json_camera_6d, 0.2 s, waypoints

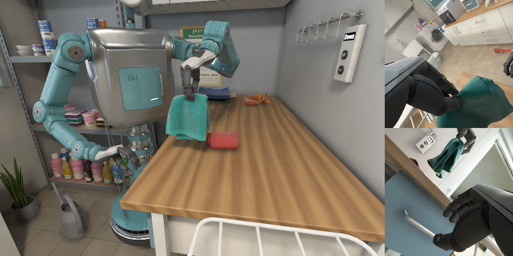R -208 144 692, 73 68 -9, 54 -65 -53, 35, tips 15 22 125, 21 72 125, 4 72 125. L -7 -101 600, -6 97 25, 59 -17 79, 2, tips 17 -35 125, 22 -53 126, 3 -51 126. Base. Camera 1163, -2 -93 -36
{"right": {"position": [-0.208, 0.144, 0.692], "rotation": [0.420, -0.331, 0.845, 0.545, -0.653, -0.527], "gripper": 0.035, "thumb": [0.015, 0.022, 0.125], "index": [0.021, 0.072, 0.125], "middle": [0.004, 0.072, 0.125]}, "left": {"position": [-0.007, -0.101, 0.600], "rotation": [-0.808, -0.197, 0.555, 0.585, -0.167, 0.794], "gripper": 0.002, "thumb": [0.017, -0.035, 0.125], "index": [0.022, -0.053, 0.126], "middle": [0.003, -0.051, 0.126]}, "base": [0.000, 0.000, 0.000]}

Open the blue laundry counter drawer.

{"right": {"position": [-0.207, 0.144, 0.692], "rotation": [0.418, -0.331, 0.846, 0.547, -0.652, -0.525], "gripper": 0.036, "thumb": [0.015, 0.021, 0.125], "index": [0.021, 0.072, 0.125], "middle": [0.004, 0.072, 0.125]}, "left": {"position": [-0.007, -0.101, 0.600], "rotation": [-0.808, -0.198, 0.555, 0.586, -0.166, 0.793], "gripper": 0.000, "thumb": [0.020, -0.073, 0.106], "index": [0.019, -0.026, 0.112], "middle": [0.005, -0.037, 0.119]}, "base": [0.000, 0.000, 0.000]}
